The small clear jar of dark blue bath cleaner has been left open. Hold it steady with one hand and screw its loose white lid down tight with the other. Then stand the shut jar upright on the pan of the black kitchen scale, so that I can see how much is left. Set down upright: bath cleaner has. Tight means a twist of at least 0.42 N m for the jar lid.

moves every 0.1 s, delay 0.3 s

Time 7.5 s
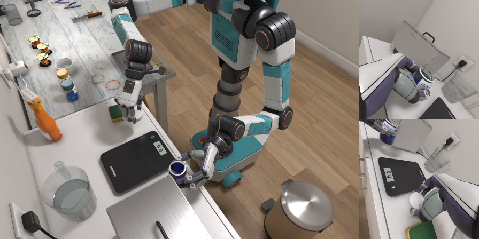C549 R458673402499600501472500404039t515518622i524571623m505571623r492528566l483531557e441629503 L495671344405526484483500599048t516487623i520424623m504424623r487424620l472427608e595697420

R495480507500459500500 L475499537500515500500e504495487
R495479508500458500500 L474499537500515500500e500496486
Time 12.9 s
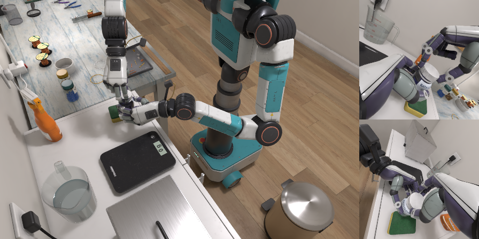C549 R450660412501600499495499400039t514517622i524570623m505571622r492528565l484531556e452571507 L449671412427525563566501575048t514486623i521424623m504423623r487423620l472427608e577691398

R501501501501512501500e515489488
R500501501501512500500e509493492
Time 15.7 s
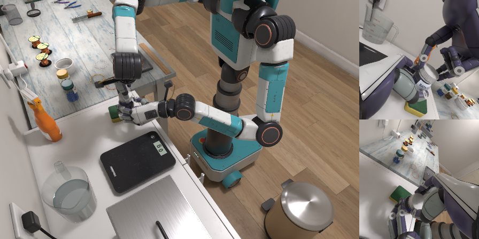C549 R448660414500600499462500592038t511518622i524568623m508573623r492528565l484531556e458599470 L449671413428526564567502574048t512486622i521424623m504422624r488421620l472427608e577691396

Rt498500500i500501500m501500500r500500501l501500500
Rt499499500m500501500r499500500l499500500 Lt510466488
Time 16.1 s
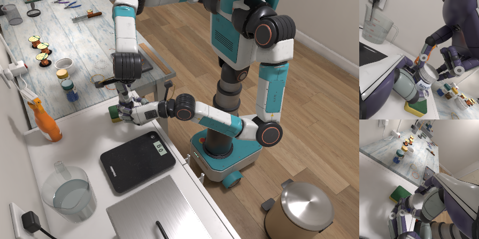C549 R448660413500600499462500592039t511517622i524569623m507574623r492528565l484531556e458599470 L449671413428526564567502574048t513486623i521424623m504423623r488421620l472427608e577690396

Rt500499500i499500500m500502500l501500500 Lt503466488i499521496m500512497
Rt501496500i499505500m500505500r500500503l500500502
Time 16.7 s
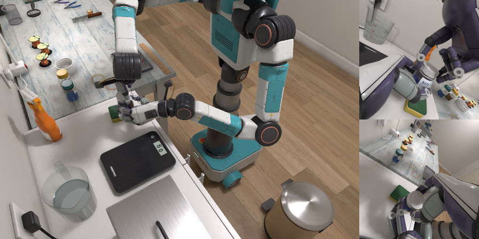C549 R449660413500600499463501593049t511513622i524576623m508578623r492528567l483531557e458600469 L449671413427525563566501575047t521485622i520422623m504424623r488425619l472427608e576691397

R500491501t501496500i500504500m500505500r500501503 Lt497467489
R499484503500499500500i500504500r500501503l500501502e501486504
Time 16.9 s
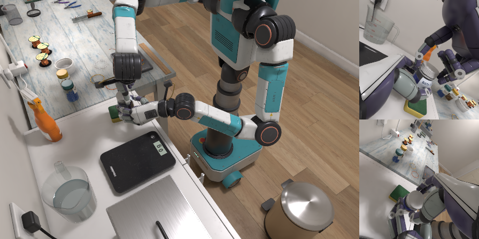C549 R449660413500600499463501593056t514511622i523583622m507582623r492529572l483531562e458600469 L449671413427525563566501575047t521485622i520422623m503424623r487425619l472427608e576691398

R498478506500496500500t500499500i500501500m500501500l500501502e500479508
R494475513500491500500t500498500i500502500m500502500l500501504e498470516 L502500496500499500500t498467489
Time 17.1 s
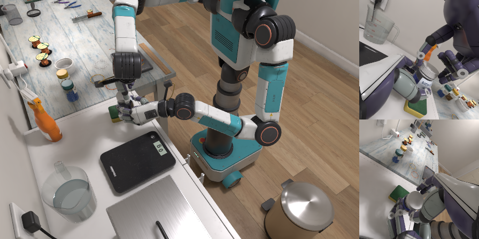C549 R449659414500600500463501593057t515511622i523584623m507583623r491530575l483531566e458599469 L449671412427525563566501576047t520485622i520422623m503423623r487424619l472427608e576691398

R489475522500486500500t500495500i500505500m500506500e495463527 L503500489500497500500
R485477531500480500500t500492500i500508499m500509500e493460537 L505499478500494500500
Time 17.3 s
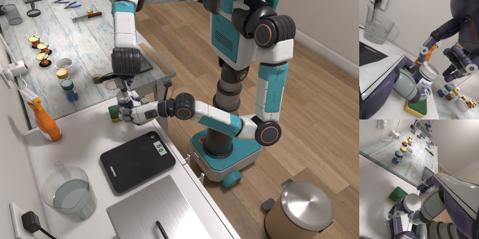C549 R448655414500600499461501592063t515508622i523587623m507586623r492531577l483532567e458597470 L449671412427525563566501576048t519485622i520422623m503423623r487424619l472427608e576691398

R482480537500476500500l500500501e489466547 L508499467501491499500t498467489
R480481539500474500500e489471553 L510501458501489499500
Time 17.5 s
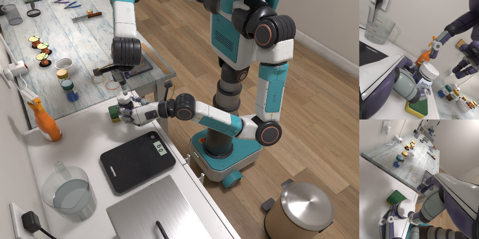C549 R447650418500600499454501589065t515507622i523587623m507587623r491531578l482532569e458590473 L449672411426525562565501576048t518485622i520422623m503423623r487424619l472427608e577691398

R480482539500474500500e493473555 L510501452500487500500
R483484536501476500500l500500501e495480553 L511501450501486500500
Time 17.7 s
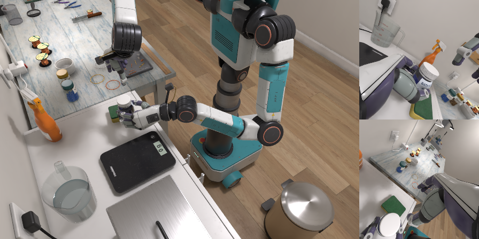C549 R443645425500600499439501579076t515502622i523593622m507593623r491531578l482532570e456581482 L450672405423525558560501580048t517485622i520422623m503423623r487423619l472427608e578691398

R485485531501479500500e496489547 L511502450501487499500
R489489523500485500500 L509504455500489499500t498467489r501505500
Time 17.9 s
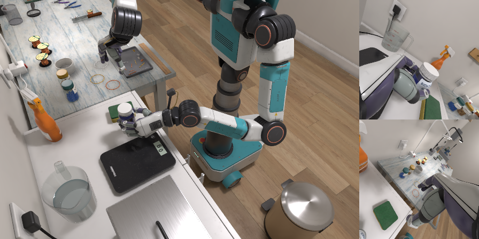C549 R438641434500600499424501566079t515500622i523594622m507595623r491531578l482532570e454575494 L452672395418526551553500585048t516485622i520422623m503423623r487423619l472427608e580691397

R493493514500491500500 L508507461500492499500
R497496507500495500500 L506509470501495500500
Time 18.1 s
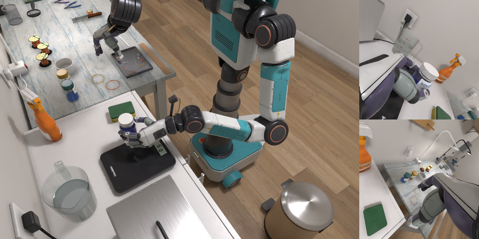C549 R435638442500600500414500551079t515500622i523594622m507595623r491531578l482532570e453570506 L454672383413525543544499590048t516485622i520422623m503423623r487423619l472427608e582691398

L505510478500497500500
L503510488
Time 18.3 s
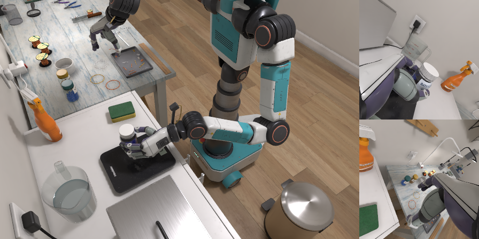C549 R433636446501600500409501542079t515500622i523594622m507595623r491531578l482532570e452569515 L456674373411526536537499593048t515485622i520422623m503422623r488422620l472427608e583691397

L501507494
L501505498
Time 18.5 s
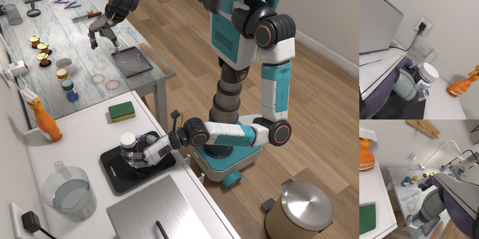C549 R432635447501600500408501539079t515500622i523594622m507595623r491531578l482532570e452569518 L457676367409526534534498594048t513485622i520423623m504422623r488422620l472427608e584690396

L501502500
Lt502467489
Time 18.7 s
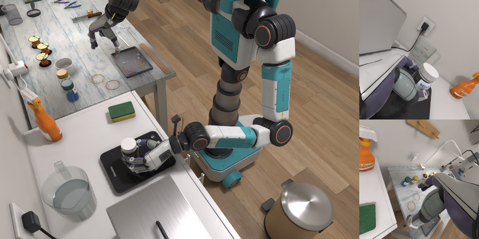C549 R432635447500600500408501539079t515500622i523594622m507595623r491531578l482532570e452569518 L458678365409526533534498594048t513485622i520423623m504422623r488422620l472427608e585689395

hold
hold
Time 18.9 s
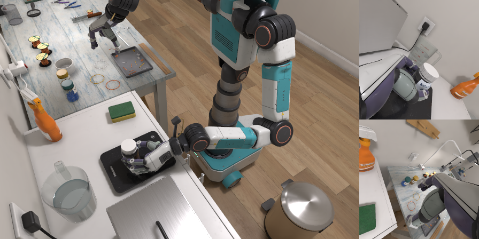C549 R432635447501600500408501539079t515500622i523594622m507595623r491531578l482532570e452569518 L458679364409526533534499594048t513485622i520423623m504422623r488422620l472427608e585689395

hold
hold
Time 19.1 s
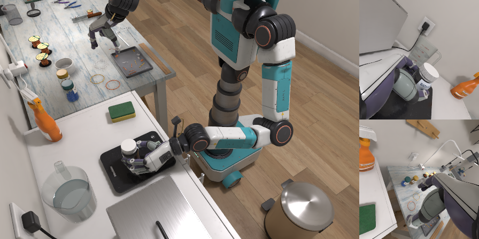C549 R432635447501600500408501539079t515500622i523594622m507595623r491531578l482532570e452569518 L458679364409526533534499594048t514485622i520423623m504422623r488422620l472427608e585689395

R499499500
hold
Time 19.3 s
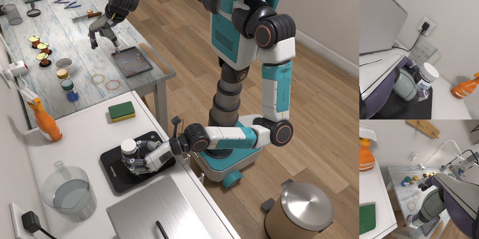C549 R432635447501600500408501539079t515500622i523594622m507595623r491531578l482532570e452569518 L458679364409526533534499594048t514485622i520423623m504422623r488422620l472427608e585689395

R500499501
R500499501
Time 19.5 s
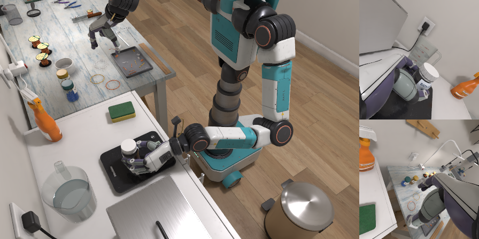C549 R432635447501600500408501539079t515500622i523594622m507595623r491531578l482532570e452569518 L458679364409526533534499594048t514485622i520423623m504422623r488422620l472427608e585689395

hold
L500501500501500500500t502471491i500518497m501512497r500506499
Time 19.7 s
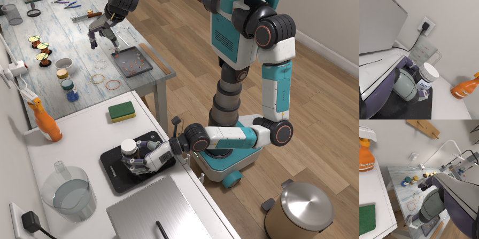C549 R432635447501600500408501539079t515500622i523594622m507595623r491531578l482532570e452569518 L458679364409526533534499594048t514485622i520423623m504422623r488422620l472427608e585689395

Lt500488498i500507500m500505499r500502500
Lt499500500i500499500m499500500r500499500
